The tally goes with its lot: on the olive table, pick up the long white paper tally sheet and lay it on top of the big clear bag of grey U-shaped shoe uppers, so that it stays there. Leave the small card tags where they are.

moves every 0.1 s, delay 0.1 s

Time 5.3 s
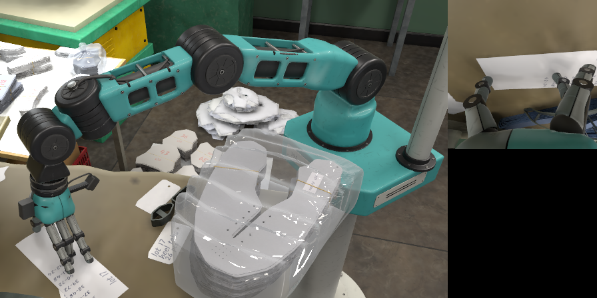C540 R424663375485597483575500434095t500444622i519585610m500554624r481585610

R500506500
R500500500
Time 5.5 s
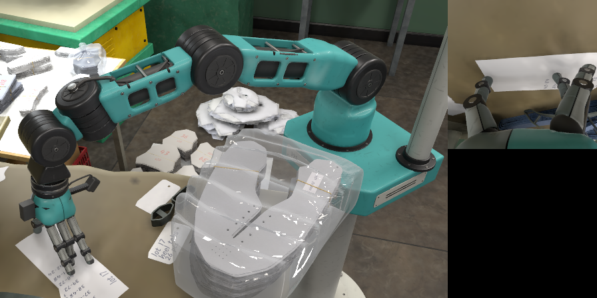C540 R424664375485597483575499434096t500444622i519585610m500555623r481585610

hold
hold
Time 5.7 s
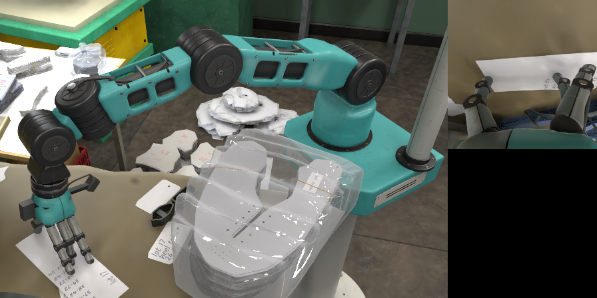C540 R424663375486597483575499434096t500444622i519585610m500555623r481585610

hold
hold
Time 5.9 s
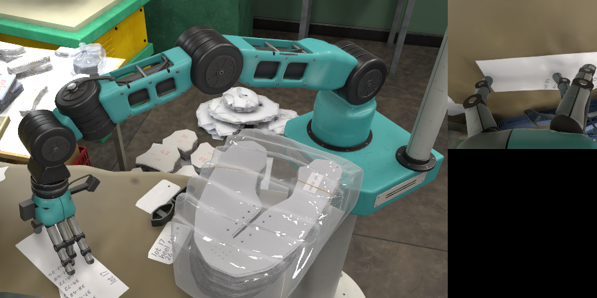C540 R424663375486597483575499434096t500444622i519585610m500555623r481585610

hold
R500502500
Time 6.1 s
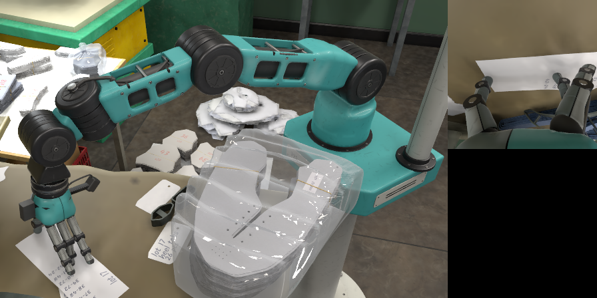C540 R424663375486597483575500434096t500444622i519585610m500555623r481585610

R500504500m500499500
R500506500
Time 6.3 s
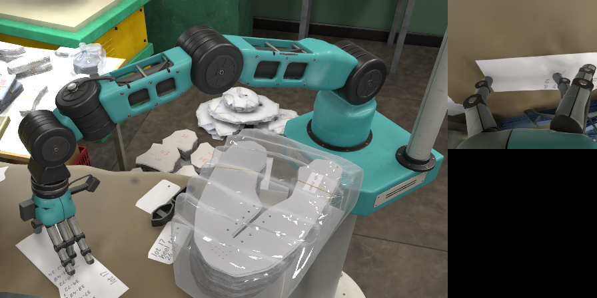C540 R424664375485597483575499434096t500444622i519585610m500555623r481585610

R500508500m500499500
hold
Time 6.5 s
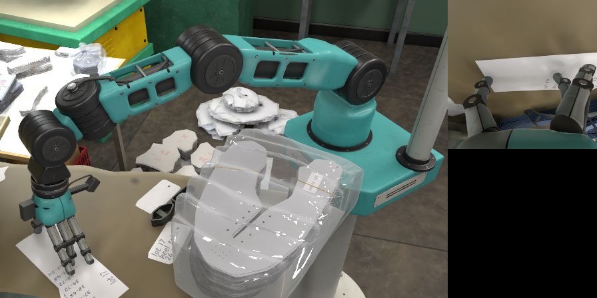C540 R424664375485597482575499434097t500444622i519585610m500555622r481585610

Rt500502500m500497501
Rt500505501i500501499m500491502r500501499
Rt500510502i500498501m500483503r500498501
Rt500514502i500495504m500478502r500495504
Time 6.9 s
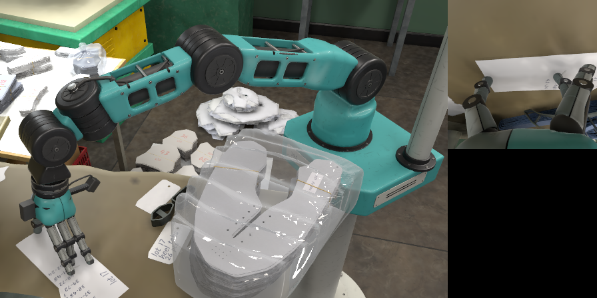C540 R424664375485597482575499434097t500444622i519585610m500555622r481585610

Rt500516502i500495504m500474502r500495504
Rt500524501i500496503m500462499r500496503
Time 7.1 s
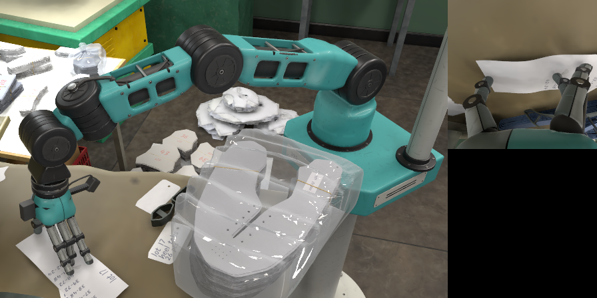C540 R424664375485597482575499434092t500446622i519581613m500553623r481581613

R500509500t500524500i500498502m500463497r500498502
Ri500498501m500472497r500498501
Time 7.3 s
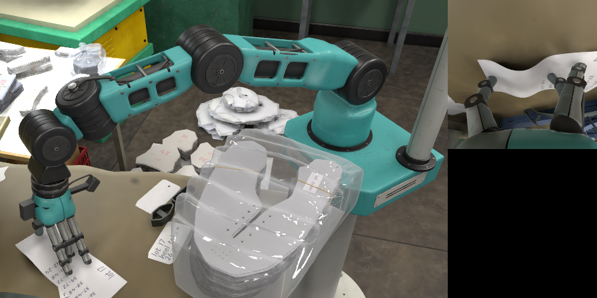C540 R424663375485597482575499434075t500453623i519577616m500542624r481577616

Rt500518497m500487496
Ri500498501m500499499r500498501
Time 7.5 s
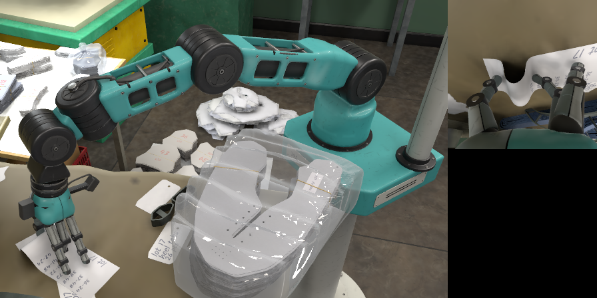C540 R423663375484597483575501434042t500460623i519575617m500517621r481575617

Rt500514498i500496502m500504501r500496502
Rt500513499m500503502
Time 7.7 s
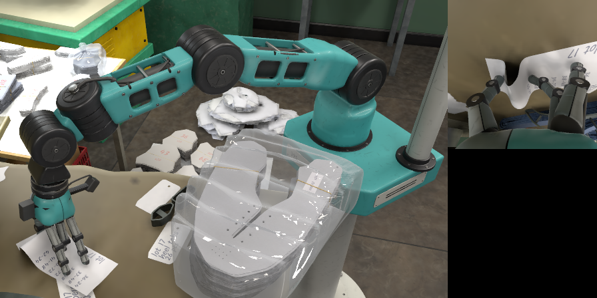C540 R423664375484597484575502434036t500465622i519575617m500516620r481574618

Rt500510499m500503501
Rt500508500i500498501m500503501
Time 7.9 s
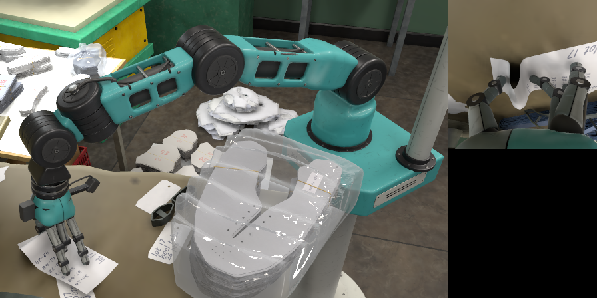C540 R423664375484597484575501434035t500468621i519574618m500517621r481571619

Ri500501500m500504501r500503498
Rt500508500i500503498m500502501r500506497
Rt500511499i500501499m500497500r500504497
R502507499t500513498m500493498r500498501
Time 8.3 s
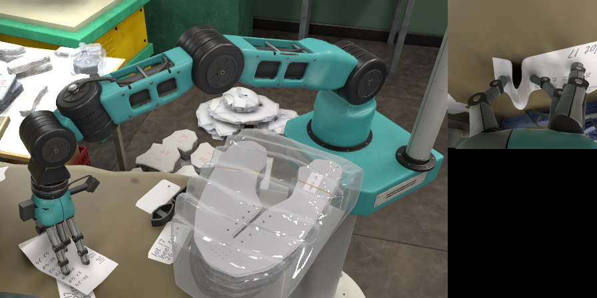C540 R423664375484597484575501434035t500469621i519575617m500518621r481574618

R502506499t500513498i500496502m500492498r500497502
Rt500513498i500494503m500493498r500494503
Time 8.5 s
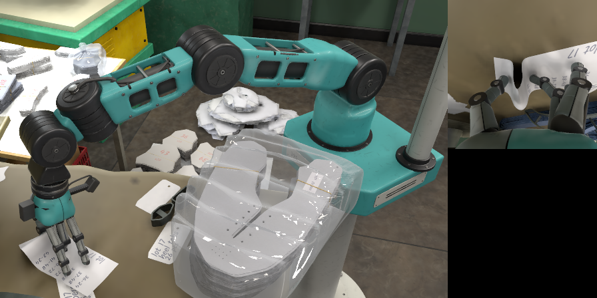C540 R423664375484597484575501434027t500473621i519575617m500515621r481574617

Rt500511499i500494503m500495499
R501505500t500509499i500494503m500495499r500496502
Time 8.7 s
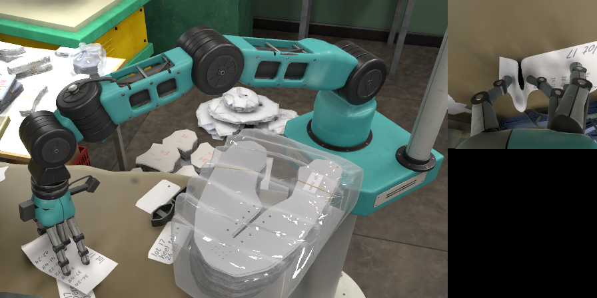C540 R424664375484597484575501434020t500477620i519573618m500512620r481572619

Rt500508499m500495499r500496502
R501504500t500507499m500495499
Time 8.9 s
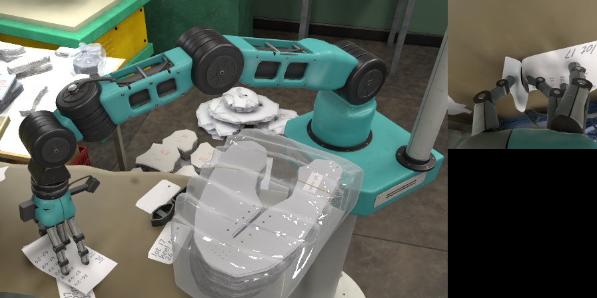C540 R424664375485597483575500434012t500483620i519572618m500509620r481569620

Rt500506499m500495499
R500502500t500505500i500496502m500495499
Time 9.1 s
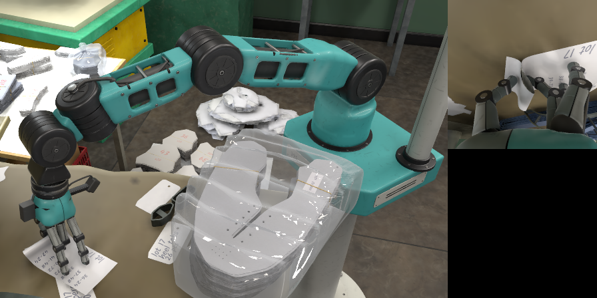C540 R424664375485597483575500434008t500485619i519571619m500508620r481567621

R500499501t500504500m500495499
R500494501t500504500i500496502m500494499
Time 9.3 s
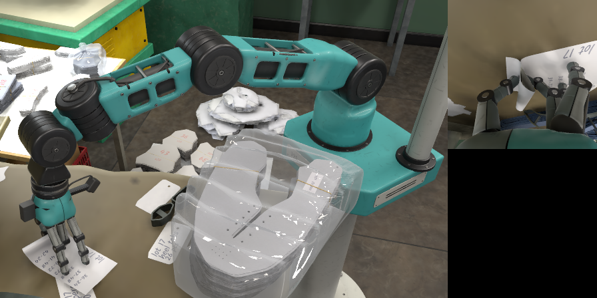C540 R424664375486597483575499434004t500488619i519570619m500507620r481566622

R501486501t500504499m500494498r500499500
R502478501501500501500t500502500i500497502m500499500
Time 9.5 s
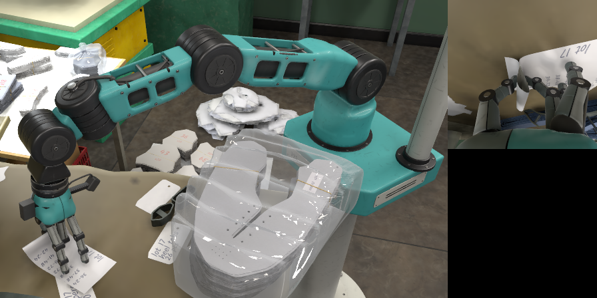C540 R424663375486597483575499434000t500490619i519568620m500504619r481566622

R504471502t500500501i500501500m500502502r500502499
R507465504501500501500i500504498r500505498
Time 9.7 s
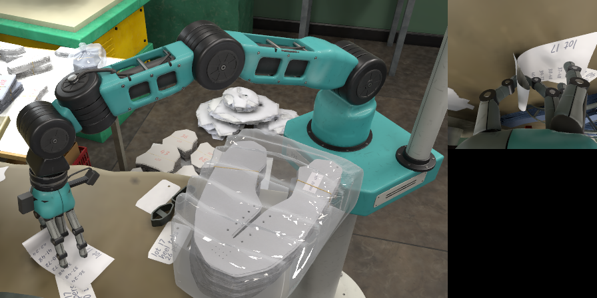C540 R424658376485598484575500434000t500490620i519566621m500504620r481565622

R510462506502500501500i500505497m500500501r500506497
R513461507503500501500t500501500i500505497r500506497
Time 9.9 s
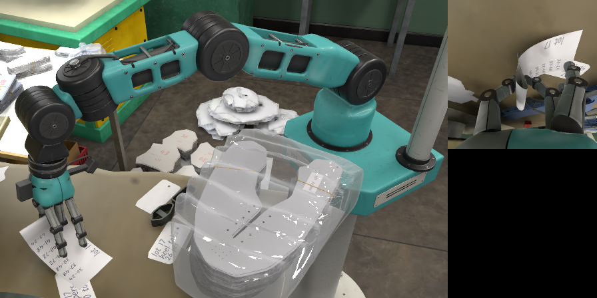C540 R426648377484597484575502434002t500490620i519569620m500506621r481568621

R514463507t500502500i500504498m500498499
R513467507501500501500
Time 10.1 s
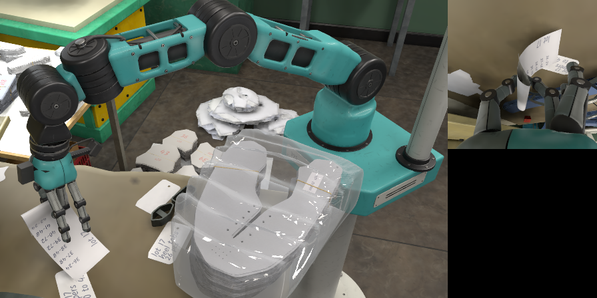C540 R429640378483598486575504434001t500490620i519571619m500506621r481572619

R510472506
R508479504m500498500r500501499
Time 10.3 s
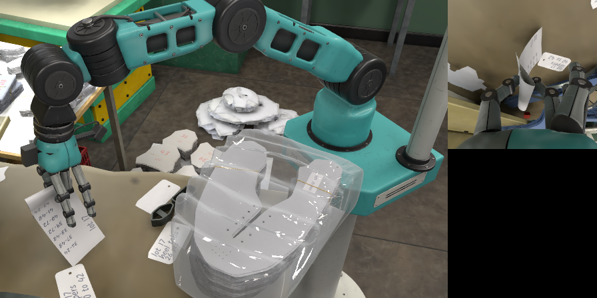C540 R431634380482598487575505434000t500491620i519573618m500505621r481573618

R504488503
Rt500502500
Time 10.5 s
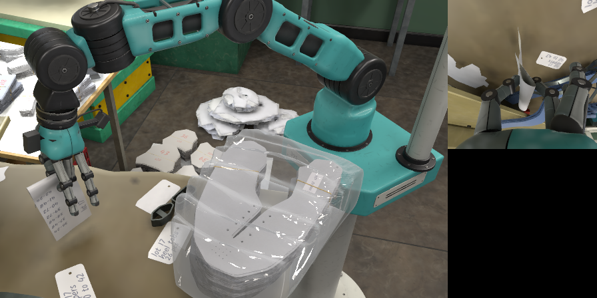C540 R433629381482598487575505434000t500491621i519573618m500506621r481573618

hold
Ri500501500m500497499
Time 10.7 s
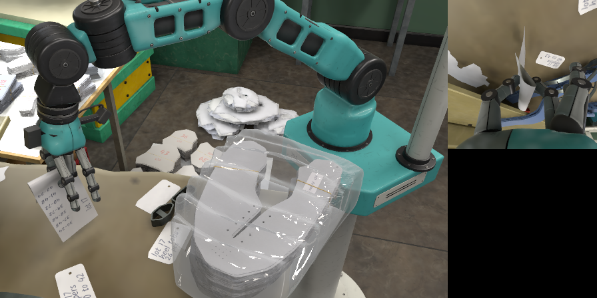C540 R433628381482598487575505434000t500491621i519573618m500505622r481573617

Rt500503499
hold
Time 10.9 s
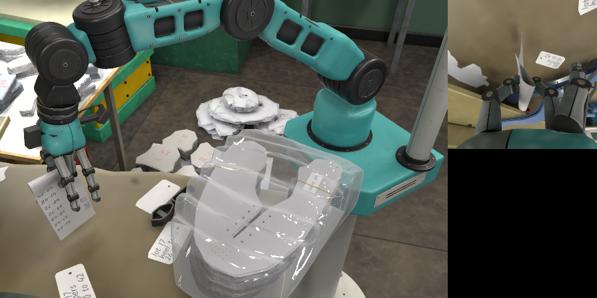C540 R433628381482598487575505434000t500491621i519574618m500505622r481574617

Ri500501499
Ri500502499
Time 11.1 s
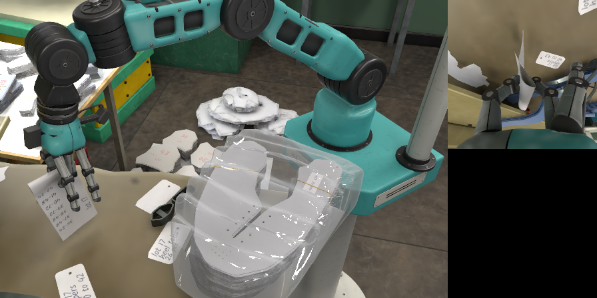C540 R433628381482598487575505434000t500491621i519575617m500505622r481574617

Ri500501499
hold
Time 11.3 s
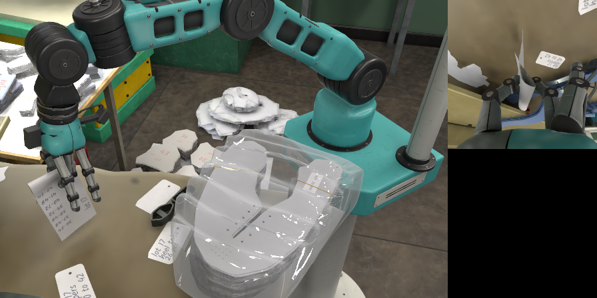C540 R433628381482598487575505434000t500491621i519576616m500505622r481574617

Ri500501499
Ri500499500
Ri500498501
R505496497
R513488493500501499500
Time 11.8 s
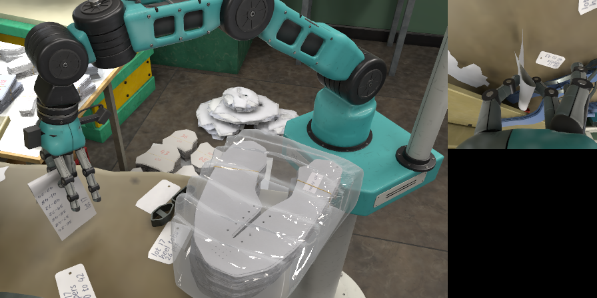C540 R433628381482598487575505434000t500491621i519575617m500505622r481574617

R520480490
R524476488500501498500
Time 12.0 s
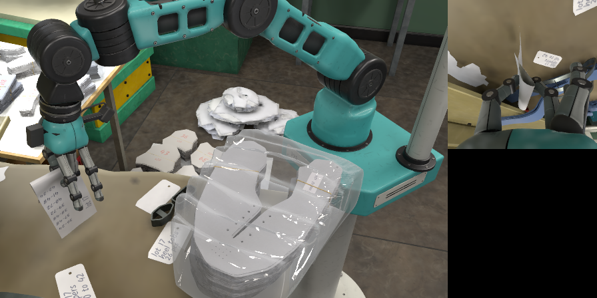C540 R436626380483598487575504433000t500491621i519574617m500505622r481574617

R529471485500502498500
R533469484501503497500
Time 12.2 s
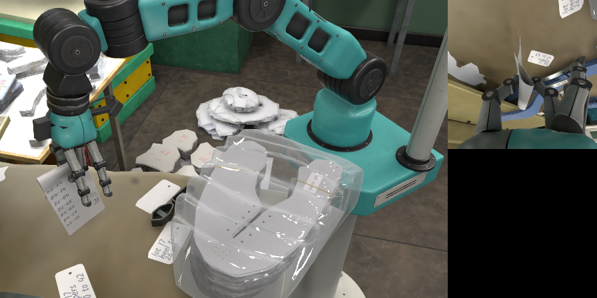C540 R441620377484598487574504433000t500491621i519574617m500505622r481574617

R536467482501503497500
R538467482501503497500
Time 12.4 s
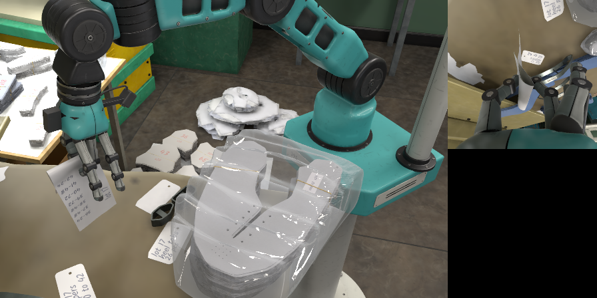C540 R451612373486598489572502431000t500491621i519574617m500505622r481574617

R541469482501503496500
R543472482501503496500
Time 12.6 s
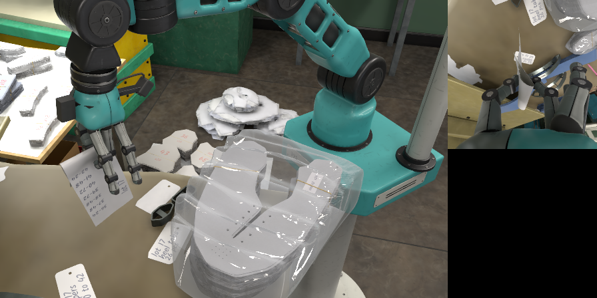C540 R460604369488599490571501429000t500491621i519574617m500505622r481574617

R545476483501503496500
R548480483501504496500
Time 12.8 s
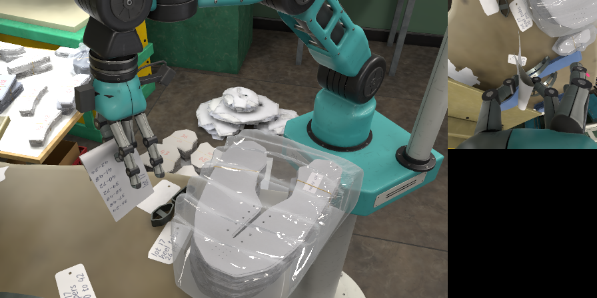C540 R469598365490599491569500428000t500491621i519574617m500505622r481574617

R548485485501504496500
R550489486502504496500
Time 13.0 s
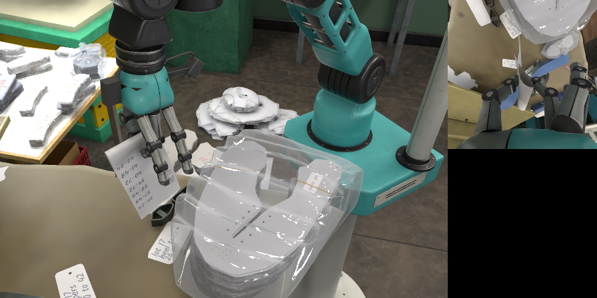C540 R477595363492599491567499426000t500491621i519574617m500505622r481574617

R551493486502504497500
R552497487502503497500
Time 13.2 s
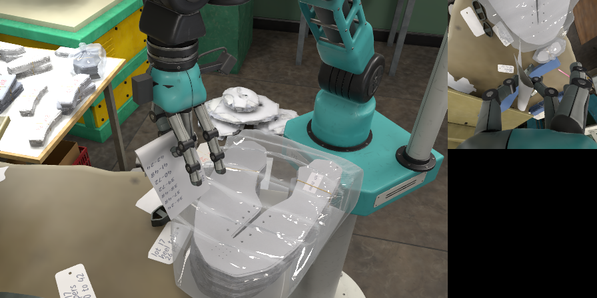C540 R489593360494600493565498424000t500491621i519574617m500505622r481574617

R551500489502503497500
R548503490502503498500
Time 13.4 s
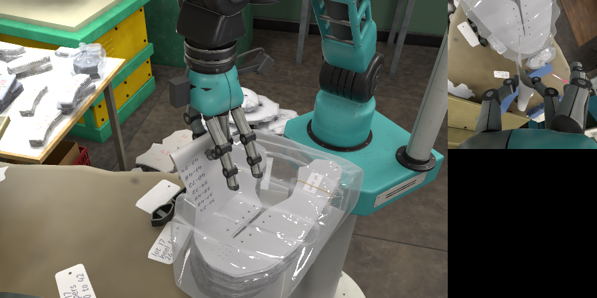C540 R503592357497600495562498422000t500491621i519574617m500505622r481574617

R543504494502503498500
R538507499
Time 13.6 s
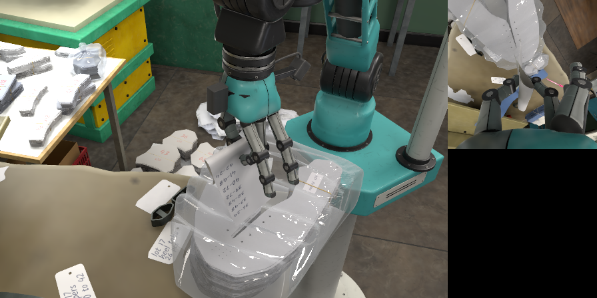C540 R512593356497600496561499421000t500491621i519574617m500505622r481574617

R528510506501502498500
R519513513t500503499m500496498
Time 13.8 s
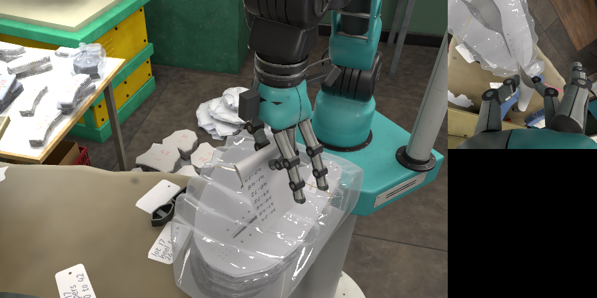C540 R522595356498600498559499419000t500491621i519574617m500505622r481574617

R508517521501501499500m500496499
R499520528501501499500
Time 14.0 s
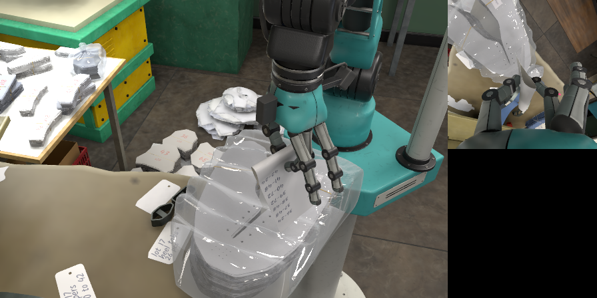C540 R525599360499600499558499419000t500491621i519574617m500505622r481574617

R489523534501502499500
R483524538501501500500m500495498
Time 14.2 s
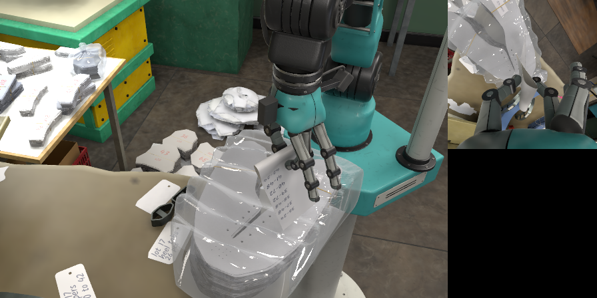C540 R525602365500600499557499418000t500491621i519574617m500505622r481574617

R481524539m500496498
R481523539t500504499m500495498r500500501
